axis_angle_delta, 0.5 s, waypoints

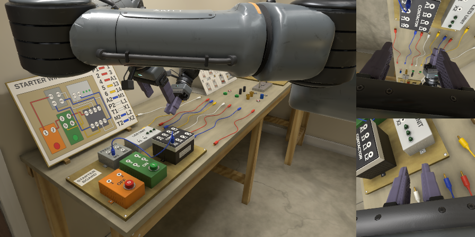R 588 -121 921, -4 74 -67, 95 -19 -26, 22. L 466 85 1080, 0 -50 -87, 100 0 0, 75. Base. Camera -19 642 1353, 54 -72 -43, -80 -60 0

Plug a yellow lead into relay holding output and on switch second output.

right position: 0.7 -0.7 -4.6; rotation: 0.14 -0.74 0.65 20.5
left position: -0.6 -0.7 0.0; rotation: -0.80 0.46 -0.39 0.1
base: 0.0 0.0 0.0
